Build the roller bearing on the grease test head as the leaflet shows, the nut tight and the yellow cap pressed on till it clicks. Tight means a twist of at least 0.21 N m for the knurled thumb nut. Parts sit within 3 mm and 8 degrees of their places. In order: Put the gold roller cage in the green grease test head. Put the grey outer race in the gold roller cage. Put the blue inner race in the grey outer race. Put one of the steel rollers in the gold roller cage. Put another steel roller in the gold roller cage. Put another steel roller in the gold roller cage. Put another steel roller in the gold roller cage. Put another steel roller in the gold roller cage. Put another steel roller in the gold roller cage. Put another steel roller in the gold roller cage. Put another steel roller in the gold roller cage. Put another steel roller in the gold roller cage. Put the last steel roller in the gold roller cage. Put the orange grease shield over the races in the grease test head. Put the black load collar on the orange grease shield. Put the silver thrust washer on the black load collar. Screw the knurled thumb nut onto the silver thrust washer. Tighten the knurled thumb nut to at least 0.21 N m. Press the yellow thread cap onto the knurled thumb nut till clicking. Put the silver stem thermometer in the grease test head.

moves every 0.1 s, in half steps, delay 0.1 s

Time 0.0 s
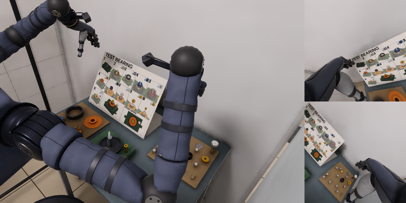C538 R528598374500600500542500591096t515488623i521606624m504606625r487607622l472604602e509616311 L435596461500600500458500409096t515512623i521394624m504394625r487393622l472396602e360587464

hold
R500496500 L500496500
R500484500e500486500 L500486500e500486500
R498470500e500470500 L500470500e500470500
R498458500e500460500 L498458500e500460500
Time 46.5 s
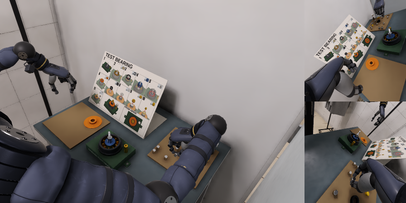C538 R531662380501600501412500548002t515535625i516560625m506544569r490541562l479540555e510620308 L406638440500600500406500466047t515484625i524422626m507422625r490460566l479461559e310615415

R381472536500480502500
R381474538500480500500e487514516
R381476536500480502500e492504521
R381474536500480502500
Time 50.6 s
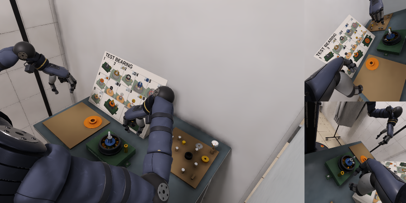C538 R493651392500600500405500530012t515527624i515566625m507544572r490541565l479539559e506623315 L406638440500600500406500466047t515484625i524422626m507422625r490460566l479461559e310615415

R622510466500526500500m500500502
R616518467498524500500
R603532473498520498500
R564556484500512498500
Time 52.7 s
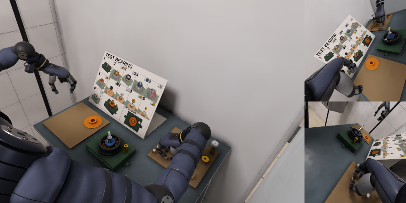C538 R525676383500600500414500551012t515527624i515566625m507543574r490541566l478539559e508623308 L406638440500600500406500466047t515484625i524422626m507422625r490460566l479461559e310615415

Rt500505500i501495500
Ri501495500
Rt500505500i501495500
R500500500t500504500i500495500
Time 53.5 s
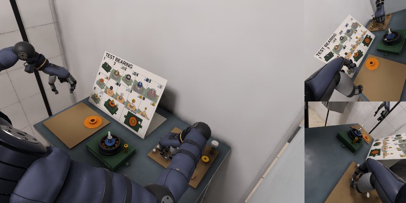C538 R525676384500600500414500551003t515533625i516559626m507544575r490541566l478539559e508623308 L406638440500600500406500466047t515484625i524422626m507422625r490460566l479461559e310615415

R500478500t501506499i501494499m500500497
R496458501m500500497r500500497
R480434506m500500497l500501498
R459424513
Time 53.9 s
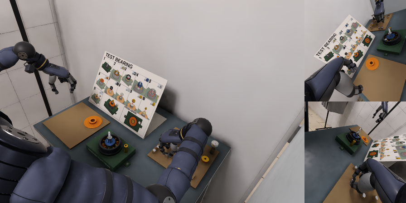C538 R524669384500600500414500551002t515534625i516559626m507544570r490541562l479539556e509622307 L406638440500600500406500466047t515484625i524422626m507422625r490460566l479461559e310615415

R425442520500498500500
R397466529500496500500
R381484534500496500500
R379492536500496502500
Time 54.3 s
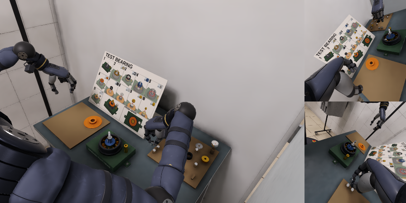C538 R506658389501600500413501549002t515534625i516559626m507544569r490541561l479540555e508623306 L406638440500600500406500466047t515484625i524422626m507422625r490460566l479461559e310615415

R378496534500496502500
R380496534500496500500
R388496532500496500500
R405498527
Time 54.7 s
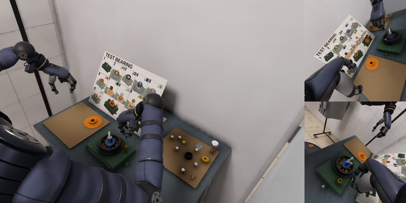C538 R479657397501600500411501546002t515534625i516559626m507544569r490541561l479540555e502629312 L406638440500600500406500466047t515484625i524422626m507422625r490460566l479461559e310615415

R442510517
R474522507
R494518501
hold
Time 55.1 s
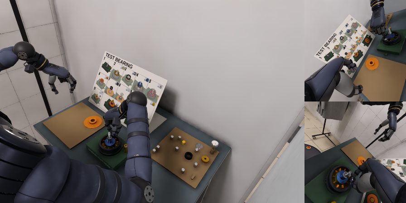C538 R467660400501600500411501546002t515534625i516559626m507544569r490541561l479540555e497632317 L406638440500600500406500466047t515484625i524422626m507422625r490460566l479461559e310615415

hold
hold
R500500500500498500500
hold
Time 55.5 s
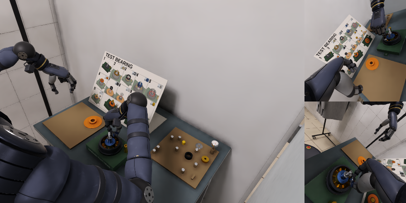C538 R468660400500600500411500546002t515534625i516559626m507544569r490541561l479540555e497632317 L406638440500600500406500466047t515484625i524422626m507422625r490460566l479461559e310615415

hold
R498504500
R494510501
R496512501
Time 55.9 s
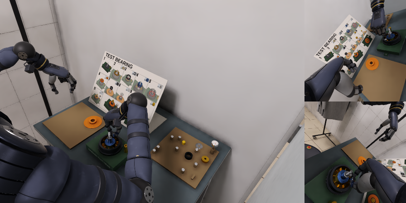C538 R467661400500600500411500545002t515534625i516559626m507544569r490541561l479540555e496632317 L406638440500600500406500466047t515484625i524422626m507422625r490460566l479461559e310615415

R500512500
R500512500
R500512500
hold
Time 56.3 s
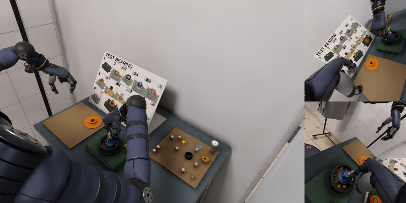C538 R467664400500600500411500545002t515534625i516559626m507544569r490541561l479540555e496633316 L406638440500600500406500466047t515484625i524422626m507422625r490460566l479461559e310615415

hold
hold
hold
R500502498
hold
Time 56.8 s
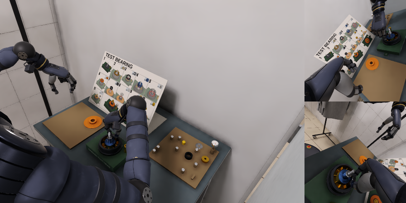C538 R467664400500600500411500545002t515534625i516559626m507544569r490541561l479540555e496633316 L406638440500600500406500466047t515484625i524422626m507422625r490460566l479461559e310615415

hold
Rt501504499i501496499m500500499
R500500500t500501500i500499500m500500499
R500498500t500499500i500501500m500500501
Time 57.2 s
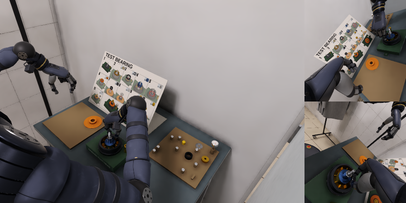C538 R467664400500600500411500545002t515534625i516559626m507544569r490541561l479540555e496633316 L406638440500600500406500466047t515484625i524422626m507422625r490460566l479461559e310615415

R502496500t500498500i500502500m500500501
R506482499500504500500t500497500i500503500
R521472498500508500500t500496500i499504500
R558480495500522500500t500495500i499507500m500500502r500500502l500500502
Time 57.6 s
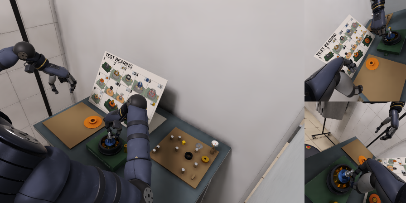C538 R468661400500600500412500547006t515531625i516561626m507544569r490541561l479540555e496633316 L406638440500600500406500466047t515484625i524422626m507422625r490460566l479461559e310615415

R595494494500540500500i499505499
R618502492502550500500m499499503r500500503
R626504489502552500500m499500502l500500502
R626504489500552500500m500500502r500500502
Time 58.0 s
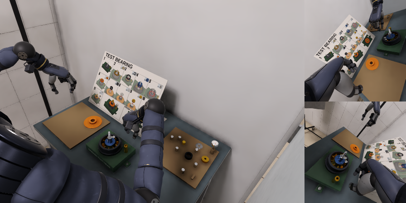C538 R490660399500600500430500572013t515527625i515566625m506543572r490541564l479540557e501630309 L406638440500600500406500466047t515484625i524422626m507422625r490460566l479461559e310615415

R620506490500552500500m500500502r500500502
R599522494500542498500l500499501
R570540495500528498500
R535546497500514498500i500499500
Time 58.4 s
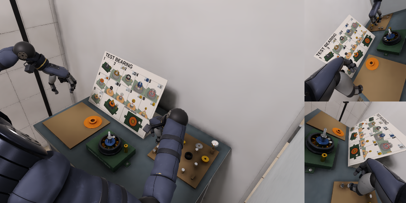C538 R514664397500600500459500591013t515527625i515567625m506543574r491540566l478540559e504628302 L406638440500600500406500466047t515484625i524422626m507422625r490460566l479461559e310615415

R510542500l501500501
R500524500
hold
R498500500
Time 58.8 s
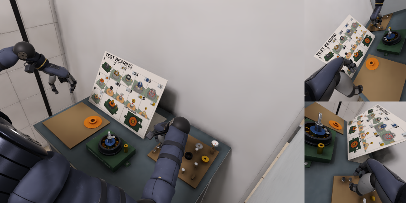C538 R517671397500600500463500593013t515527625i515566625m506543574r491541566l479539560e503630301 L406638440500600500406500466047t515484625i524422626m507422625r490460566l479461559e310615415

hold
hold
R498510500
R498522500
R498526500
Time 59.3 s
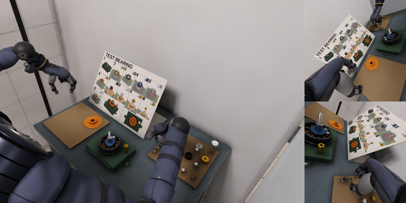C538 R517672397500600500462500593013t515527625i515566625m506543574r491541566l479539560e502630301 L406638440500600500406500466047t515484625i524422626m507422625r490460566l479461559e310615415

R500522500
R500514500
R500504500
hold
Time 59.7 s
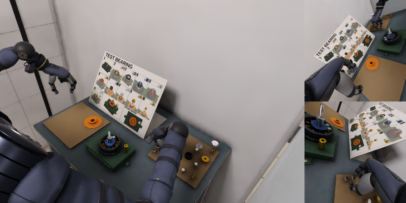C538 R517677396500600500462500593013t515527625i515566625m506543574r491541566l479539560e501631301 L406638440500600500406500466047t515484625i524422626m507422625r490460566l479461559e310615415

hold
hold
Rt500506500i500496500
Ri500495500
Rt500506500i500495500
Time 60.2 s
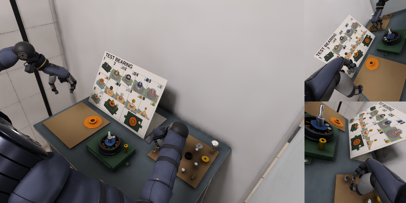C538 R517676397500600500462500593010t515529625i515565626m506543574r491541566l479539560e501631301 L406638440500600500406500466047t515484625i524422626m507422625r490460566l479461559e310615415

R500500500t500506500i501494500
Rt500506500i501495500
Rt500506500i500498500
Rt500504498i500495498m500500499l500500499
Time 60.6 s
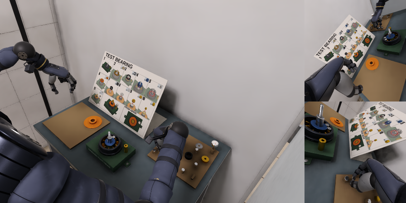C538 R517676397500600500462500593002t515535625i516561626m506543574r491541566l479539560e501631301 L406638440500600500406500466047t515484625i524422626m507422625r490460566l479461559e310615415

Rt501505498i501494498m500500497r499500497l500500498
Rt501504498l500500497
Rm500500497
R500494500m500500497r500500497l500500498
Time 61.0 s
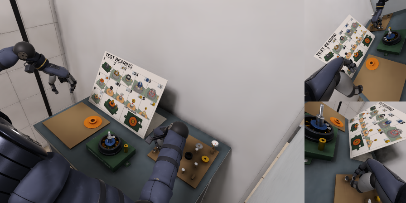C538 R517677397500600500462500593002t515535625i516560626m506543572r490540563l479539557e501631301 L406638440500600500406500466047t515484625i524422626m507422625r490460566l479461559e310615415

R498476500
R496456499
R480436500
R457424500500498502500e506494499
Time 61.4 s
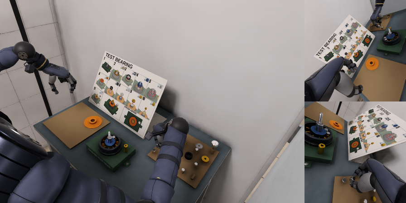C538 R516670397501600500463500593002t515534625i516560626m506544569r490540561l479539556e502630301 L406638440500600500406500466047t515484625i524422626m507422625r490460566l479461559e310615415

R422440502500496502500e494506501
R394464502498494500500i500496499m500500499r500501499l500501499
R378482501498492500500
R375492503500492502500
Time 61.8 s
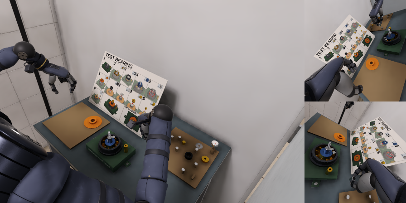C538 R497658397501600500459500591002t515535625i516560626m506544569r490541561l478540555e501631300 L406638440500600500406500466047t515484625i524422626m507422625r490460566l479461559e310615415

R384496502500494502500
R400498501500494500500
R437510500
R472522499
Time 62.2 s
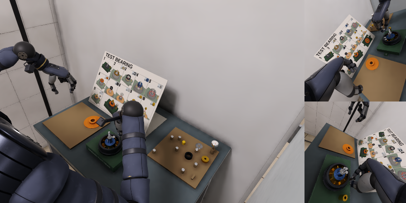C538 R473658397501600500455500589002t515535625i516560626m506544569r490541560l478540555e496636303 L406638440500600500406500466047t515484625i524422626m507422625r490460566l479461559e310615415

R492518499
R500506500
hold
hold
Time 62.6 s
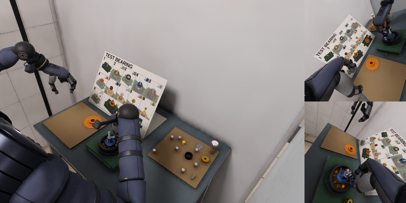C538 R471661397500600500455500589002t515535625i516560626m506544569r490541560l478540555e494637302 L406638440500600500406500466047t515484625i524422626m507422625r490460566l479461559e310615415

hold
R500506500
R502510500
R500512500
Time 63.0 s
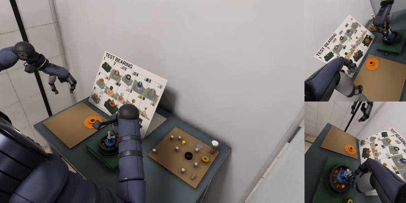C538 R471662397500600500455500589002t515535625i516560626m506544569r490541560l478540555e494637302 L406638440500600500406500466047t515484625i524422626m507422625r490460566l479461559e310615415

R500512502
R500512500
R500512500
hold
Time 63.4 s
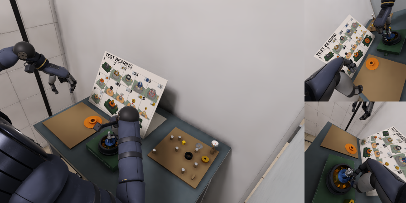C538 R471664397500600500455500589002t515535625i516560626m506544569r490541560l478540555e493638302 L406638440500600500406500466047t515484625i524422626m507422625r490460566l479461559e310615415

hold
R500504500
hold
Rt500504499i501497499
Rt500501500i500499500
R500502500t500499500i500501500
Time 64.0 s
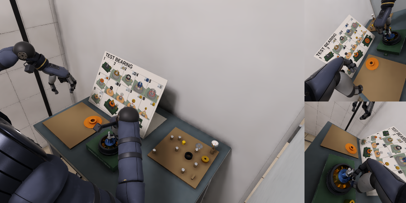C538 R471664397500600500455500589002t515534625i516560626m506544569r490541560l478540555e493638302 L406638440500600500406500466047t515484625i524422626m507422625r490460566l479461559e310615415

R500500500t500498500i499502500
R502496498t500496500i499504500
R506482499t500495500i499505500
R515470497503500496500t500494500i500505500m500500502r500500502l500500502
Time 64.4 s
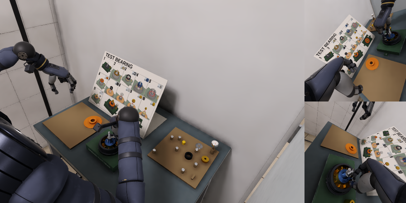C538 R471664397500600500455500589005t515532625i515561626m506544569r490541560l478540555e493638302 L406638440500600500406500466047t515484625i524422626m507422625r490460566l479461559e310615415

R547476491506502489500
R582488485508506481500t500498500m500500502r500500503e522484468
R605492483511508476500m500500502l500500502
R612494481511506474500m500500502r500500502
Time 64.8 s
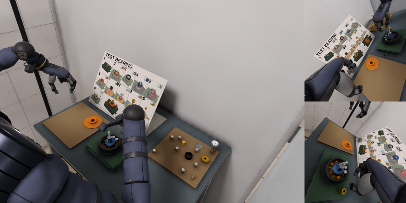C538 R482659396508600504457500590013t515527625i515566626m506544570r490541562l478540557e497635298 L406638440500600500406500466047t515484625i524422626m507422625r490460566l479461559e310615415

R614496481513506472500m500500502r500500502
R605504481511506474500m500500502
R570532487507504483500m500500502l501499501
R534560494503502493500r500499501
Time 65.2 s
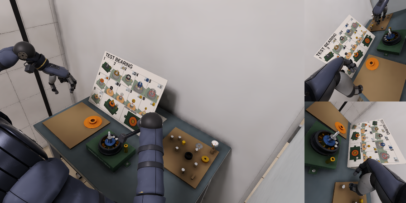C538 R507659392528595512461500592013t515527625i515567626m507543573r490541565l478540558e502629288 L406638440500600500406500466047t515484625i524422626m507422625r490460566l479461559e310615415

R511560498
R502544500
R498522500
R498506500
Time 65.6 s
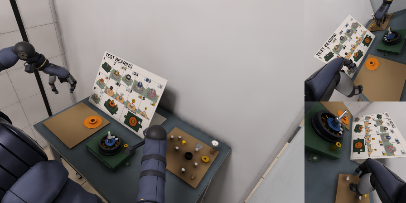C538 R512670391532594513462500593013t515527625i515567626m507543574r490540566l479539559e500631285 L406638440500600500406500466047t515484625i524422626m507422625r490460566l479461559e310615415

hold
hold
R500500500
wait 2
R500510500
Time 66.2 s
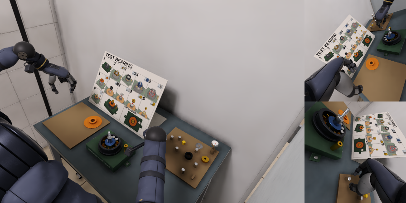C538 R512671391532594513462500593013t515527625i515567626m507543574r490540566l479539559e500631285 L406638440500600500406500466047t515484625i524422626m507422625r490460566l479461559e310615415

R498522500
R498526500
R500522500
R500514500
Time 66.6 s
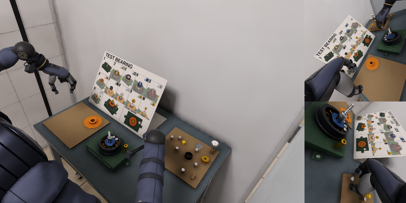C538 R512675391532594513462500593013t515527625i515567626m507543574r490540566l479539559e499632285 L406638440500600500406500466047t515484625i524422626m507422625r490460566l479461559e310615415

hold
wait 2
Rt500507500i500494500
hold
Ri500494500
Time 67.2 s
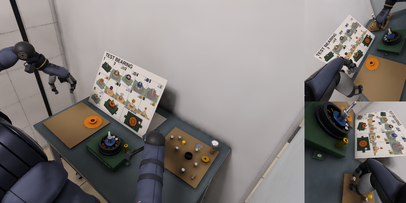C538 R512677391532594513462500593012t515528625i515566626m507543574r490540566l479539559e498633285 L406638440500600500406500466047t515484625i524422626m507422625r490460566l479461559e310615415

Rt500506500i501493500
Rt500506500i501493500
Rt500502499i500497499
Rt501505498i501494498m500500499r500500499l500500499
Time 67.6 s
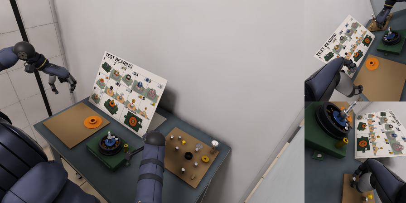C538 R512677391532594513462500593002t515534625i516560627m507543574r490540566l479539559e498633285 L406638440500600500406500466047t515484625i524422626m507422625r490460566l479461559e310615415

Ri501494497m500500497r500500497l500500498
Rt500509498i501492498l500500497
R500498500t500508498m500500497r500500497
R500486500
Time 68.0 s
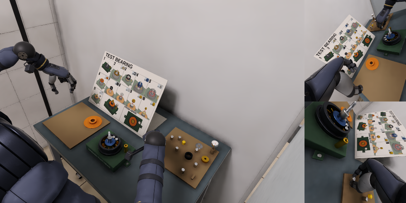C538 R512677391532594513462500593002t515534625i516559626m507544572r490540564l478539557e498633285 L406638440500600500406500466047t515484625i524422626m507422625r490460566l479461559e310615415

R498466500m500500497r500501498l501501499
R486444499e506494501
R465424500e507496505
R437420498500498500500e504498509
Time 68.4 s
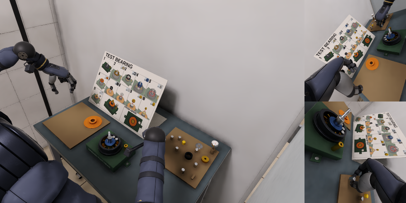C538 R510670391532594513462500593002t515535625i516559626m507544569r490541561l479540556e499631285 L406638440500600500406500466047t515484625i524422626m507422625r490460566l479461559e310615415

R409430495500496500500e495506513
R391442494500494500500
R385444494500494500500
R383446496498494502500
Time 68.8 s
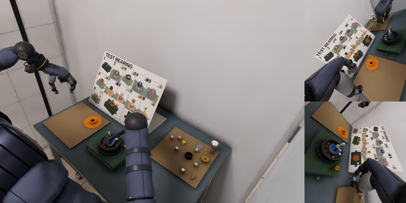C538 R492654390532594514459500591002t515535625i516559626m507544568r490541561l479540556e499633288 L406638440500600500406500466047t515484625i524422626m507422625r490460566l479461559e310615415

R383446496498494502500
R393468496500494500500
R407504495
R436542496
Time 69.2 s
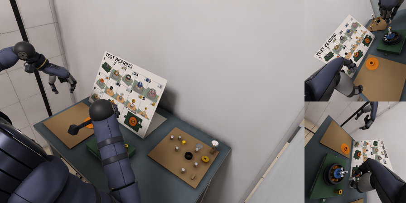C538 R467644389531594516455500589002t515535625i516559626m507544568r490541561l479540556e493638300 L406638440500600500406500466047t515484625i524422626m507422625r490460566l479461559e310615415

R472568499500498502500
R496572499
R502558498
R502536498500500500500
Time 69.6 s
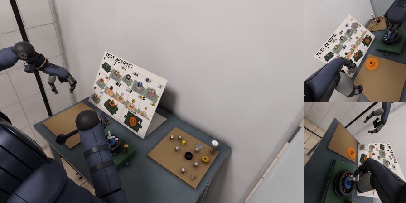C538 R458656389530594515454500589002t515535625i516559626m507544568r490541561l479540556e487642296 L406638440500600500406500466047t515484625i524422626m507422625r490460566l479461559e310615415

R500516500
hold
hold
hold
